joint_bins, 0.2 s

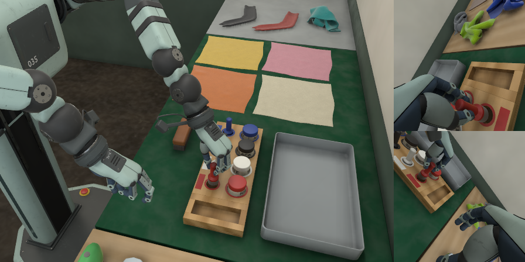R joints 142 47 28 129 40 20 -24, 464 -246 140, -1 0 -100, 100 3 -1, 55, tips 12 5 104, 20 73 105, 5 74 105, -8 34 55. L joints 113 -16 33 69 20 -5 -14, 601 -86 86, 0 0 -100, -91 41 0, 9, tips 13 -28 105, 20 -51 106, 5 -49 105, -8 -36 47. Torso joints 739. Base. Camera 717 -619 681, -21 72 -66, 96 28 -1

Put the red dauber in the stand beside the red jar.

128 128 128 128 128 128 128 176 128 128 128 128 128 128 128 128 128 128 128 128 127 133 129 133 123 134 128 0 128 128 128 128 128 128 128 128 128 128 128 128 128 128 128 128
